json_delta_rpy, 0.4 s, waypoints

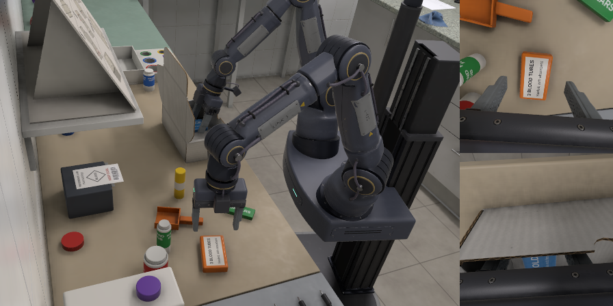R 460 -206 20, 30 8 -95, -28 96 0, 65. L 468 325 87, 0 1 -100, -100 0 0, 82. Base. Camera 618 1041 826, -18 -79 -59, -98 14 11

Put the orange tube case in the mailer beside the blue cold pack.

{"right": {"position": {"x": -0.4, "y": 0.5, "z": 51.8}}, "left": {"position": {"x": 1.0, "y": 16.4, "z": -43.7}, "rotation": {"roll": -0.1, "pitch": 0.1, "yaw": -0.6}, "grip": 0.69}, "base": {"forward": -0.1, "left": 0.0, "turn_left": 0.0}}
